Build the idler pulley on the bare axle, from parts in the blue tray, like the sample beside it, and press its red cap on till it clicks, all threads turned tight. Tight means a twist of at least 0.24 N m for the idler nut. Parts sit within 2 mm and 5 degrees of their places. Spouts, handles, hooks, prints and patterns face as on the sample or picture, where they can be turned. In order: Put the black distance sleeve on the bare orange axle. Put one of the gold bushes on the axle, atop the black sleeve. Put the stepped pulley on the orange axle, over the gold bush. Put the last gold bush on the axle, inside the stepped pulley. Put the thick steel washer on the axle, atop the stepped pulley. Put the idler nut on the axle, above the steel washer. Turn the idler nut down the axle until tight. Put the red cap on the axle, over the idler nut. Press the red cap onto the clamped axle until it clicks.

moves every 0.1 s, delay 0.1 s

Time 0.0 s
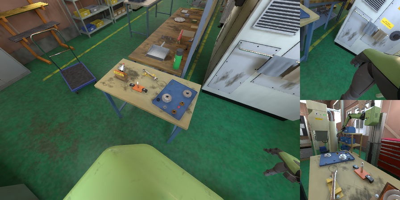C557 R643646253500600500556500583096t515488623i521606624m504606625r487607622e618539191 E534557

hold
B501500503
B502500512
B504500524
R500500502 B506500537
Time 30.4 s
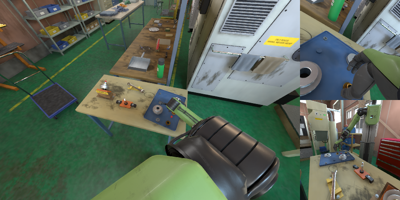C554 R543674356499600500547500588050t515514625i524579625m507579626r490540566e579621276 E468554

R521502496500516499500
R511501498500510500500
R504500499
hold
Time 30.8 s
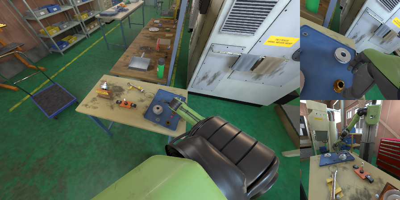C554 R550674355499600500563500578050t515514625i524579625m507579626r490540566e581619277 E468554

hold
R499506500500495500500t500505500i500496500m500495500
R499513500499489500500t500506499i500497500m499497499
R499518500499486500500t501519497i499491499m499491498r500500498
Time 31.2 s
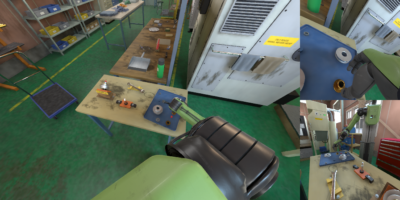C554 R550676355500600500559500581045t515517625i524577625m507576626r490540566e582619276 E468554

R499520499500485500500t500504500i500498500m500497500r500499500
R499519499500486500500t501515497i499491499m500491498r500500499
R499515499500489500500t499492501i500502500m500503501r500500501
R499510500500493500500m500504501
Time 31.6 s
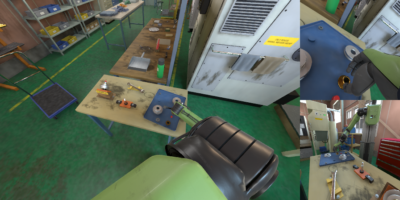C554 R549684354500600500541500591023t516531623i523569625m506568624r490540565e583619273 E468554

R500507500500496500500
hold
R500501500
hold
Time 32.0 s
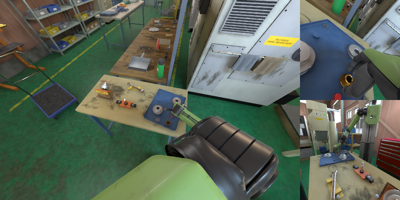C554 R549687354500600500536500593039t514520624i523574625m506574625r490540566e582619272 E468554

hold
Rt501505500i500497500m500496500
Ri500496500m500495500
Rt500505500m500495500
Rt500504500i500496500m500495500
Rt500504500i500496500m500495500
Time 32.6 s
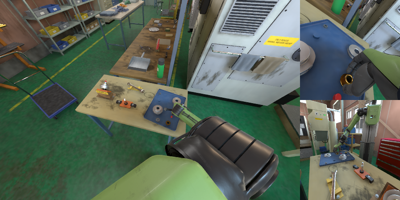C554 R549687354500600500536500593029t515525624i523570625m506569625r490540566e582620272 E468554

Rt500504500i500496500m500495500
Rt500504500i500496500m500495500
Rt500504500i500496500m500495500
Rt500499500i500496500m500500499
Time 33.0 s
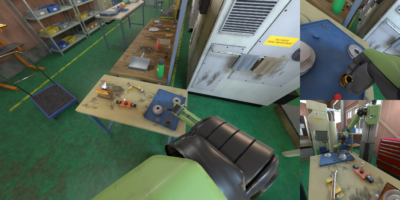C554 R549687354500600500536500593021t515528625i523565625m506564626r490540566e582620272 E468554

Ri500496500
Ri500496500
Rt500508498i500500499m500496499
Rt501513497i500499499m500494499r500500497
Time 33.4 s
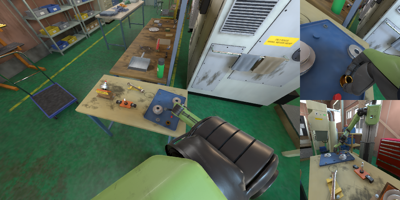C554 R549686354500600500536500593021t515527625i524561625m506564625r490540566e582620272 E468554

Rt501509498i500500499m500496499
R500498500500501500500t501508498i499497499m500495498r500500497
R500490500500506500500t500509498i499496499m500494498r500500497
R499480500500512500500t500510498
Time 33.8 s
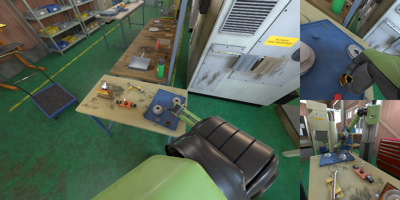C554 R549686354500600500538500593018t516529624i523563625m506563625r490540562e582619272 E468554

R498474500500516500500r500500497
R496472500500516500500r500501497
R485474503500506500500t500512497i499495499m499493497
R475478505500494500500t500513496i499494498m499492496r500501498
